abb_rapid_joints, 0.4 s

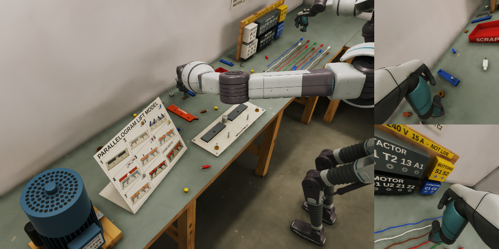R joints 122 89 -104 94 -121 55 -123, 659 -746 151, 0 1 -100, 77 -64 0, 23, tips 25 28 133, 25 89 135, 8 54 93. L joints 114 42 -109 71 97 -31 -5, 914 253 35, 0 0 -100, -85 53 0, 19, tips 24 -31 133, 25 -86 135, 9 -54 92. Torso joints 423. Base. Camera -4 1363 1085, 47 -58 -67, -78 -63 0
T_ROB_R: MoveAbsJ [121.5,88.9,-103.9,93.5,-121.0,54.7,-123.2], vmax, fine, tool0;
T_ROB_R: g_MoveTo 22.9;
T_ROB_R: Set_thumb [24.6,28.2,133.1];
T_ROB_R: Set_index [25.2,88.7,135.2];
T_ROB_R: Set_middle [8.5,54.2,93.1];
T_ROB_L: MoveAbsJ [113.7,41.7,-108.8,71.4,97.0,-31.2,-4.5], vmax, fine, tool0;
T_ROB_L: g_MoveTo 18.9;
T_ROB_L: Set_thumb [24.5,-30.6,133.1];
T_ROB_L: Set_index [25.2,-85.8,135.2];
T_ROB_L: Set_middle [8.8,-54.1,92.4];
Set_torso [422.7];
Set_base [0.0,0.0,0.0];

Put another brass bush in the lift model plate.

T_ROB_R: g_MoveTo 22.8;
T_ROB_R: Set_thumb [24.6,28.0,133.1];
T_ROB_R: Set_index [25.2,88.8,135.2];
T_ROB_R: Set_middle [8.5,54.2,93.2];
T_ROB_L: MoveAbsJ [113.2,41.4,-109.2,71.1,95.6,-30.3,-3.2], vmax, fine, tool0;
T_ROB_L: Set_thumb [24.5,-30.7,133.1];
T_ROB_L: Set_index [25.0,-85.7,135.3];
T_ROB_L: Set_middle [8.8,-54.2,92.3];
Set_base [0.0,0.1,0.0];
